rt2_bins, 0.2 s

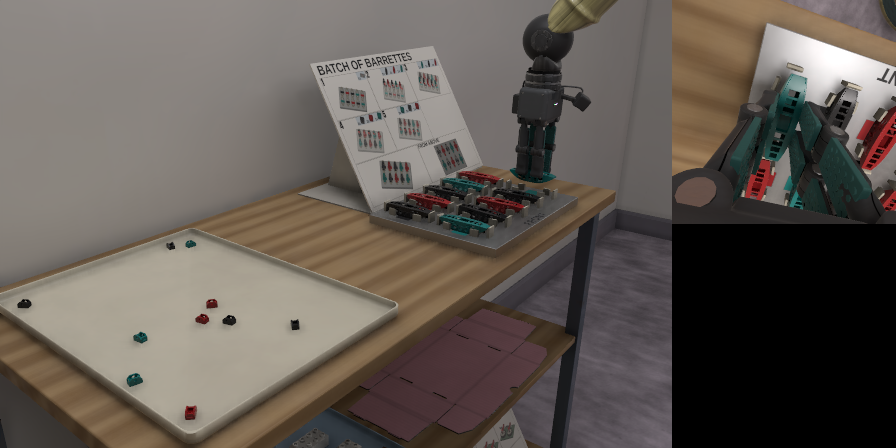R 525 -656 78, 1 0 -100, 10 99 1, 23. Base. Camera 157 535 411, 53 -77 -35, -82 -57 -1

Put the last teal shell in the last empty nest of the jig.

0 129 126 127 128 128 128 255 128 128 128
